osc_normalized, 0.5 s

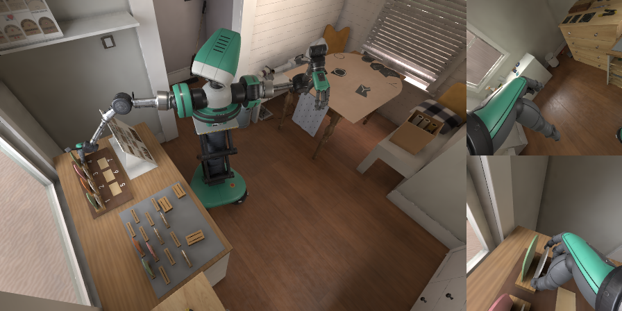R -34 -880 88, 5 -42 -91, -94 -32 10, 49, tips 16 2 124, 15 89 125, 6 44 66, -10 42 59, -22 40 54. L 343 392 591, 0 0 -100, -100 0 0, 96, tips 15 12 123, 21 -106 124, 4 -106 125, -13 -107 122, -28 -104 102. Base. Camera 1054 -289 1268, -57 23 -79, 31 95 6

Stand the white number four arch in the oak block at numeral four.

[0.039, -0.003, -0.016, 0.058, -0.033, 0.001, 0.29, 0.000, 0.000, 0.000, 0.000, 0.000, 0.000, 0.000, 0.000, 0.000, 0.000, 0.000, 0.000, 0.000, 0.000, 0.000, 0.000, 0.000, 0.000, 0.000, 0.000, 0.000, -1.00, 0.000, 0.000, 0.000, 0.000, 0.000, 0.000, 0.000, 0.000, 0.000, 0.000, 0.000, 0.000, 0.000, 0.000, 0.000, 0.000, 0.000, 0.000]
